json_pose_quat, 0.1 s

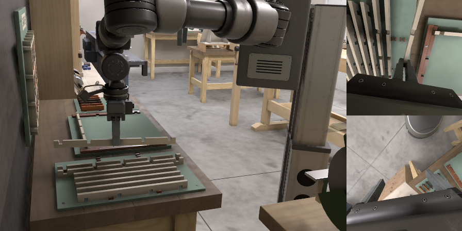R 399 -381 264, 0 0 -100, 0 100 0, 110. L 442 334 61, 0 0 -100, 37 -93 0, 7. Camera 101 1230 437, 19 -93 -30, -98 -21 4
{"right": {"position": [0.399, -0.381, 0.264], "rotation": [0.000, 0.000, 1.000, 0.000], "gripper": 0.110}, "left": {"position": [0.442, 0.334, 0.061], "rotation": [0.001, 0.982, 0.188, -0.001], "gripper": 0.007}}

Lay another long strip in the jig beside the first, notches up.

{"right": {"position": [0.400, -0.382, 0.264], "rotation": [0.000, 0.001, 1.000, 0.000]}, "left": {"position": [0.465, 0.297, 0.065], "rotation": [0.000, 0.998, 0.064, -0.005], "gripper": 0.000}}
